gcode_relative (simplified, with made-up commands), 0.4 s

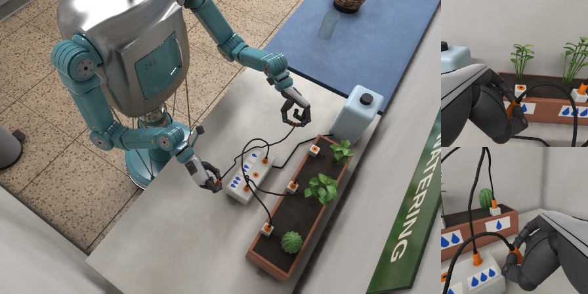R 547 -178 945, 61 41 -67, 67 -73 16, 3, tips 18 34 105, 19 58 108, 6 45 63. L 632 120 1000, 34 -65 -68, -91 -41 -6, 2, tips 19 -34 106, 18 -57 108, 7 -45 62. Base. Camera 773 -510 1914, -28 39 -88, 79 61 2

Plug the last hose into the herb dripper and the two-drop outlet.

T1 G91 G1 X36.5 Y78.8 Z3.6 A10.8 B-5.0 C-7.7 S0.0
T2 G91 G1 X68.9 Y3.8 Z18.8 A-11.6 B-2.8 C3.4 S0.0
